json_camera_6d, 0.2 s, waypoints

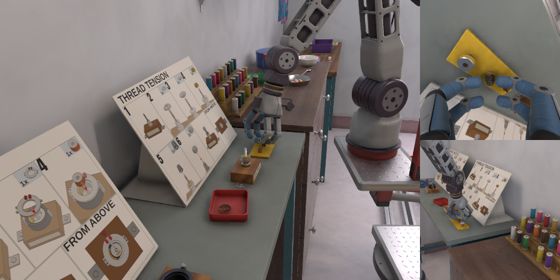R 145 6 1070, -23 93 27, 43 35 -83, 20, tips 19 -19 130, 18 17 130, -18 18 130, -18 -18 130. Base. Camera 484, -7 -91 -41
{"arm": {"position": [0.145, 0.006, 1.070], "rotation": [0.873, 0.077, 0.481, 0.428, 0.351, -0.833], "gripper": 0.020, "thumb": [0.019, -0.019, 0.130], "index": [0.018, 0.017, 0.130], "middle": [-0.018, 0.018, 0.130], "ring": [-0.018, -0.018, 0.130]}, "base": [0.000, 0.000, 0.000]}

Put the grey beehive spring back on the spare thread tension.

{"arm": {"position": [0.145, 0.007, 1.070], "rotation": [0.873, 0.076, 0.482, 0.429, 0.351, -0.832], "gripper": 0.022, "thumb": [0.019, -0.019, 0.131], "index": [0.018, 0.019, 0.131], "middle": [-0.018, 0.019, 0.131], "ring": [-0.018, -0.019, 0.131]}, "base": [0.000, 0.000, 0.000]}
